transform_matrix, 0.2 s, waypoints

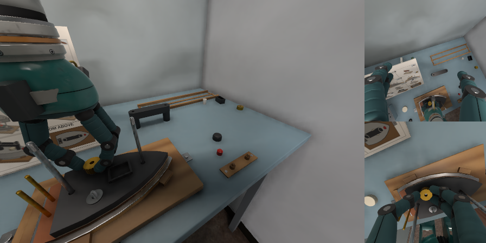R 350 118 68, 0 0 -100, 9 -100 0, 17, tips 0 -18 146, 12 17 147, -12 16 147. L 539 182 402, 50 -6 -86, -1 -100 6, 126, tips 0 75 145, 12 -74 147, -12 -74 147. Base. Head -8 32. Camera 197 -13 226, 84 -12 -53, -14 -99 0
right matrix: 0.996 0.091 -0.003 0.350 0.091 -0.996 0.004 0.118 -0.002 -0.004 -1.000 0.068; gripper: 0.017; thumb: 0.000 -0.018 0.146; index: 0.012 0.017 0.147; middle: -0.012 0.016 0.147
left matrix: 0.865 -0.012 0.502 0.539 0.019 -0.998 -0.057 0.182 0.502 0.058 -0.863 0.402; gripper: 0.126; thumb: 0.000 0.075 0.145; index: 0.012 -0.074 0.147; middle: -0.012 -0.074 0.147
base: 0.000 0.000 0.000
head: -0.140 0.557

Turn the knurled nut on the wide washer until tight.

right matrix: 0.925 -0.380 -0.001 0.351 -0.380 -0.925 0.004 0.118 -0.003 -0.004 -1.000 0.069; gripper: 0.000; thumb: 0.000 -0.010 0.143; index: 0.012 0.010 0.144; middle: -0.012 0.010 0.144
left matrix: 0.864 -0.012 0.503 0.539 0.019 -0.998 -0.057 0.182 0.503 0.059 -0.862 0.403
head: -0.141 0.556
